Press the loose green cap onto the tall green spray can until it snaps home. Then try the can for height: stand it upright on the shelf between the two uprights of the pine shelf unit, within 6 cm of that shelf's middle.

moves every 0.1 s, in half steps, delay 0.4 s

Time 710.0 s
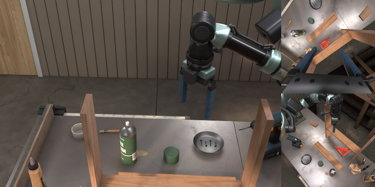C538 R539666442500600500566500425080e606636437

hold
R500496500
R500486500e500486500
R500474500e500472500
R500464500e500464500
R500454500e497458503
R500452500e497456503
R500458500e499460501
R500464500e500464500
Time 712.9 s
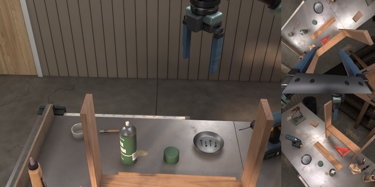C538 R539628442500600500566500425080e606599437

R498554574493496505500
R499558579493494505500e496508499
R499560582495494506500
R499562579495496506500
R499566577495496506500
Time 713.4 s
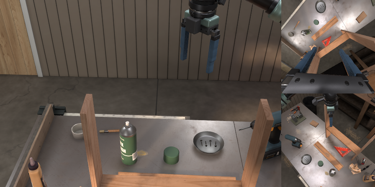C538 R539639456496600495568499427080e607603435

R497570572495494506500
R498572568495494506500
R499576564495496506500e460512515
R498582560495496506500e457514518
R497584554495494506500e453522520
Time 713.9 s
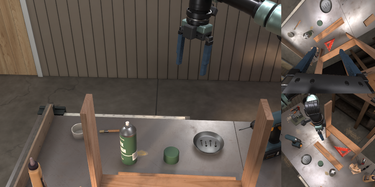C538 R538657477491599489572498431080e601606437

R500586548495496506500e452530521
R498590544495496506500e452534524
R498594538495494506500e452538527
R499594534495494506500e455544527
R499594528495496506500e458548529
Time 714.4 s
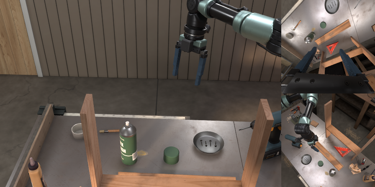C538 R538680493487597482575498434080e588611442

R499596526495496506500e459552533
R500596524493496507500
R500598524493496507500
R499598526495494506500e470562540
R497596524495494506500e471558547
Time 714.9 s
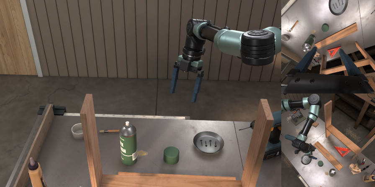C538 R538707502483595475578498438080e575624451

R497598521495496506500e479564548
R497598519495496506500e486566546
R493598510495496506500e492564541
R490596499496496504500
R487590491e518568516
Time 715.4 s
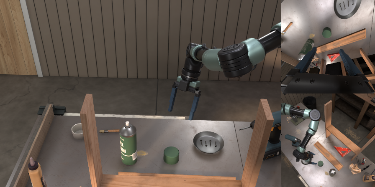C538 R537734509479592468582499442080e566642463

R485578484e523560507
R488556484
R492536488
R497518495
hold
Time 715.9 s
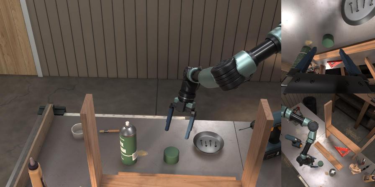C538 R534760508477591465583499445080e568660471

hold
R496510496
R492522491
R492536488
R491546484
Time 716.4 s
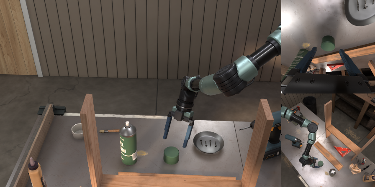C538 R533765507477591465583500444080e569662472

R486550482
R486546482e518534510
R492536488e517528508
R495524490
hold
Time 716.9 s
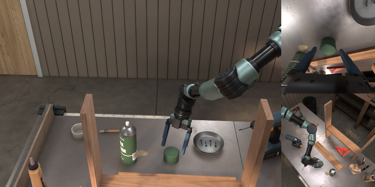C538 R531774503477591465583500444080e571667474

R499502499
R500500500499500501476
hold
hold
hold
